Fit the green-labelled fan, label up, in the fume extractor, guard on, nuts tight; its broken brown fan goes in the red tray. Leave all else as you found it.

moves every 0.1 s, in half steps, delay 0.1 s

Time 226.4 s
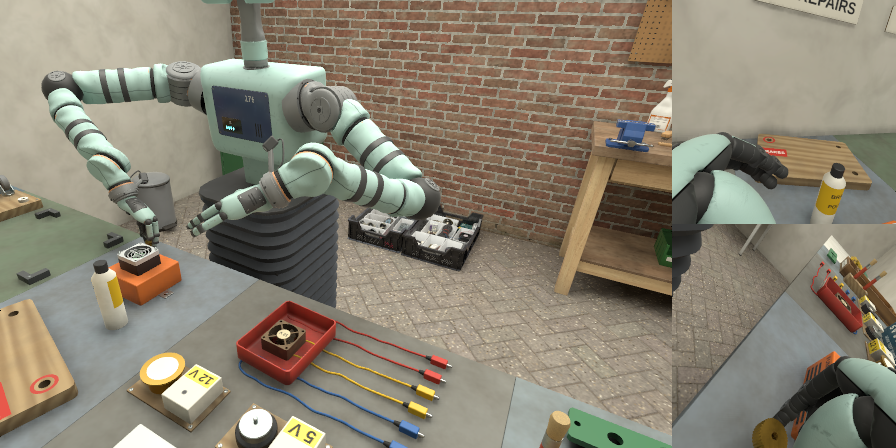C528 R391625470500600500581500442010t513523604i513555605m505537558e327545527 L449582415429558541550500587073t513504605i518418606m504418605e550586453

R500442478501432498500e510506478
R503442478499426497500
R503446473501426498500m500500498
R501454462500438500500
R501466448500454500500
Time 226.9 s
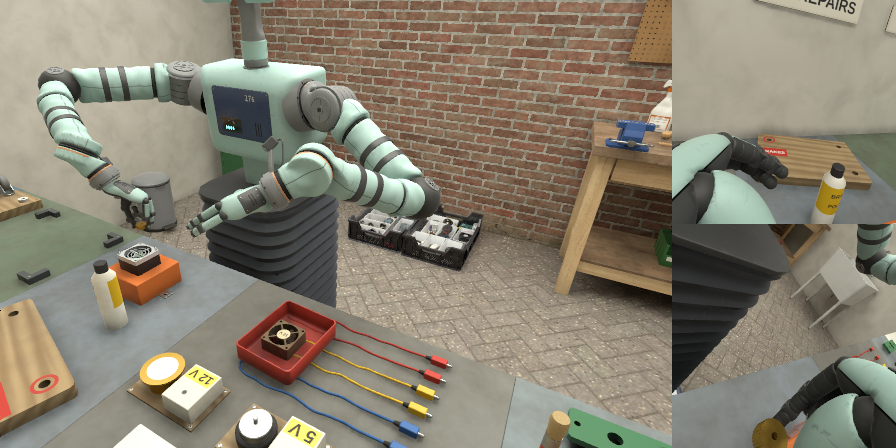C528 R391610463500600500600500499010t513523604i513555605m505537555e331544519 L449582415429558541550500587073t513504605i518418606m504418605e550586453

R501478433500470500500
R499490422500482500500m500501499e555526433
R500500425499478502500e562542436
R499504437499468502500e571546437
R498506456499458502500e576542440
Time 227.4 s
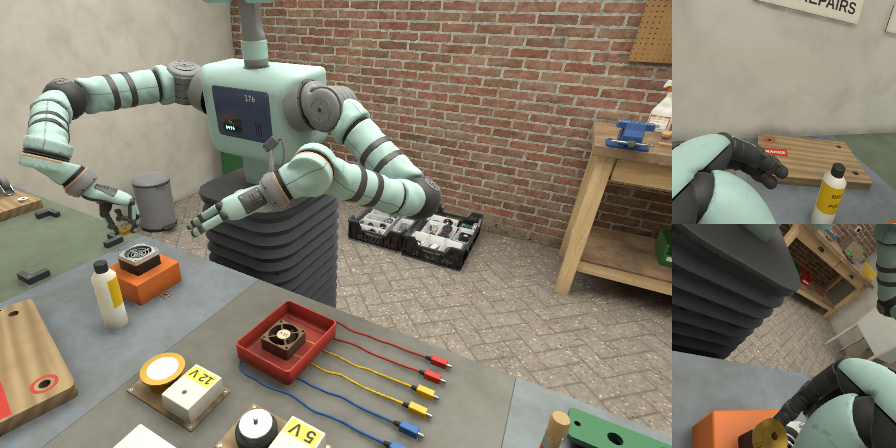C528 R391605444501600500595499530011t513523604i513555605m505537553e344549501 L449582414429558541550500587073t513504605i518418606m504418605e550586453

R497506472499450502500e577536450
R498504484499460502500e565526464
R500502493498474503500e544516477
R498500499498486503500
hold
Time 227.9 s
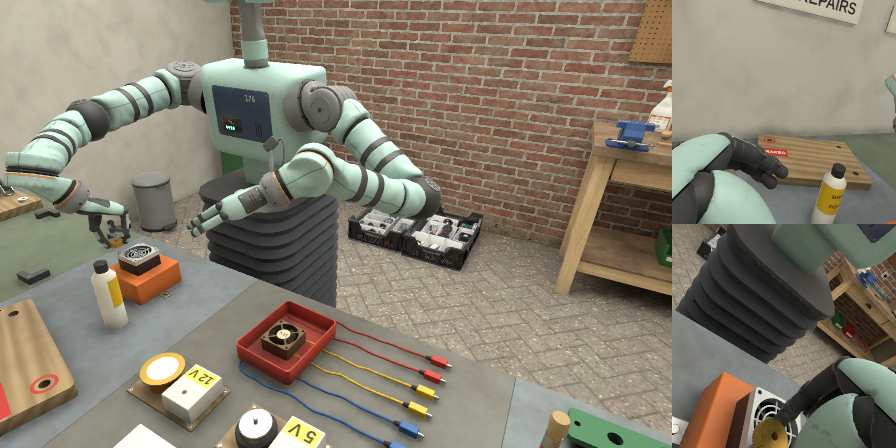C528 R391607435501600500579499562011t513523604i513555605m505538553e361557489 L449582414429558541550500587073t513504605i518418606m504418605e550586453

hold
hold
hold
hold
R499498504
R499500504
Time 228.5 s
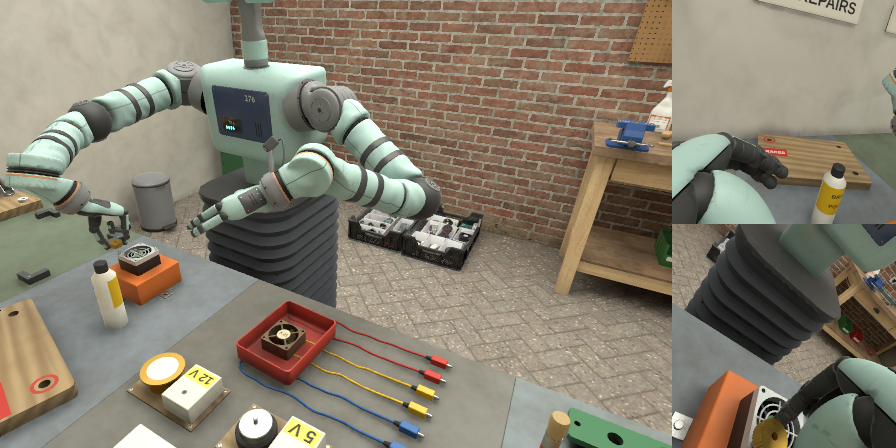C528 R391607435500600500577500564011t513523604i513555605m505538553e362557489 L449582414429558541550500587073t513504605i518418606m504418605e550586453

R501502506
R502504504
R501504503
R499506504
R499508504
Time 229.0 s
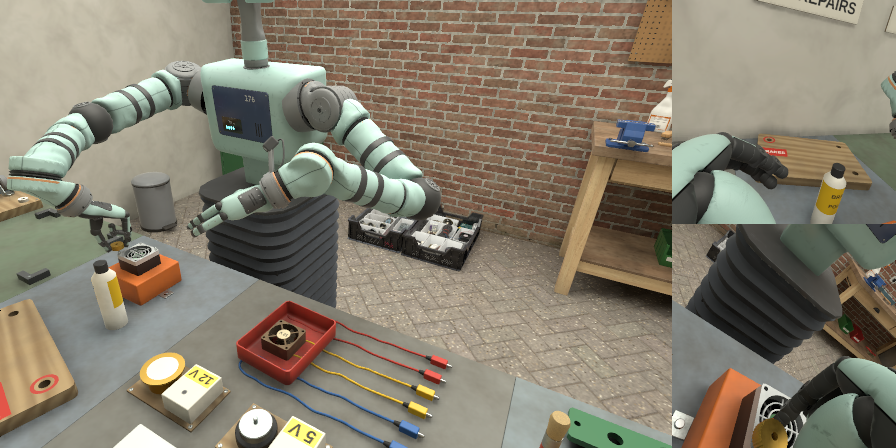C528 R391609435500600500577500563011t513523604i513555605m505538553e362558489 L449582414429558541550500587073t513504605i518418606m504418605e550586453

R499506504
R499502504
hold
hold
hold
R498498503500510500500e499510502
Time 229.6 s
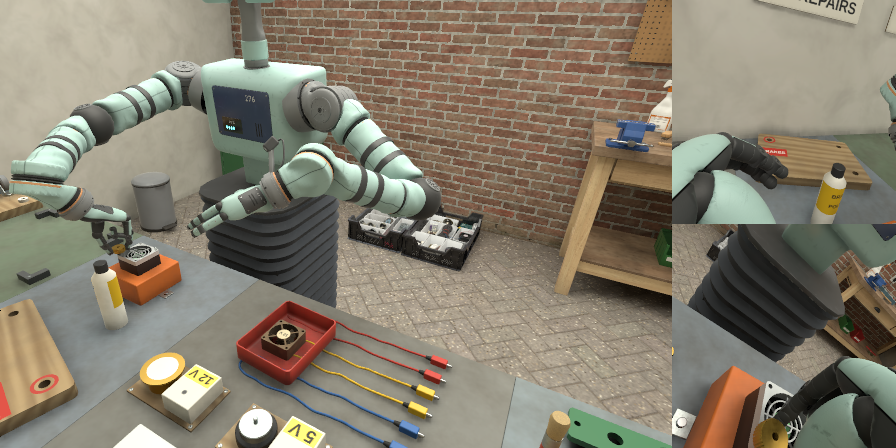C528 R392610436500600500577500563011t513523604i513555605m505538553e363559489 L449582414429558541550500587073t513504605i518418606m504418605e550586453

R498498503500520500500e491518511
R496498502500528500500
R496496502500536500500t503513496
R498498503500544500500
R498498503500554500500
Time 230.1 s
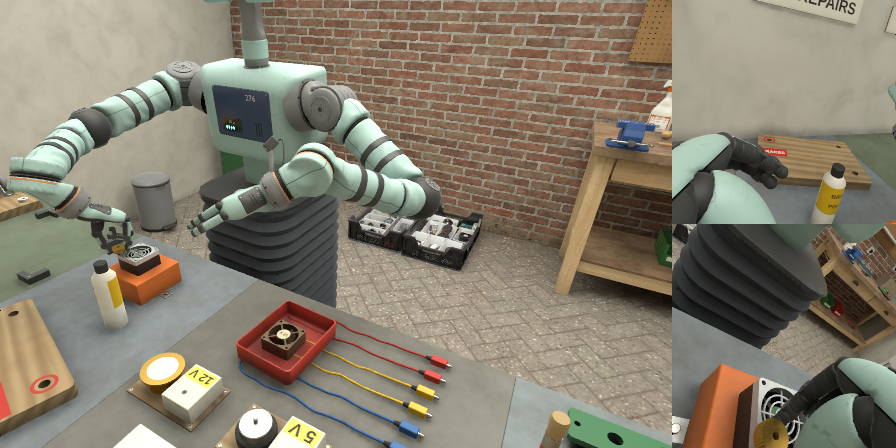C528 R391610436499600500589500546010t512524604i513555605m505538553e358562493 L449582415429558541550500587073t513504605i518418606m504418605e550586453

R498498503500566500500
R498498503498576499500
R498496503498586499500
R498496503498594499500
R499498504498598499500
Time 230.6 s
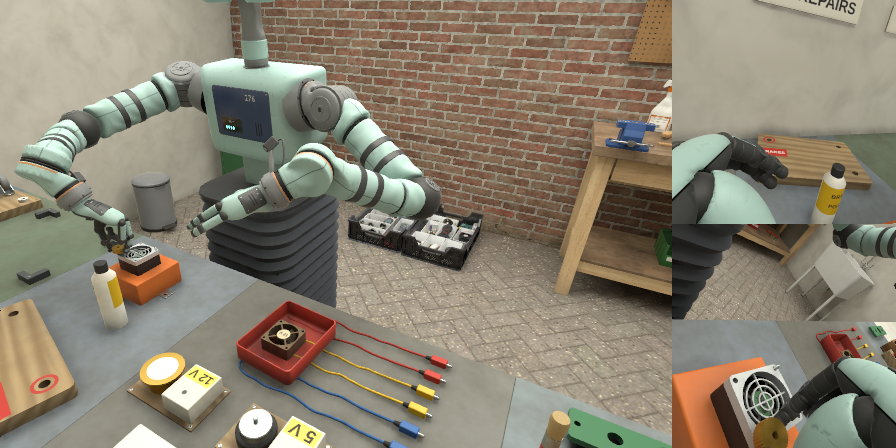C528 R391611435499600500599501483010t513524604i513555605m505538553e345566505 L449582415429558541550500587073t513504605i518418606m504418605e550586453

R499498504498598499500
R499498504498598499500
R499498504499598497500
R501498503499598497500e502502497
R501498503500600500500
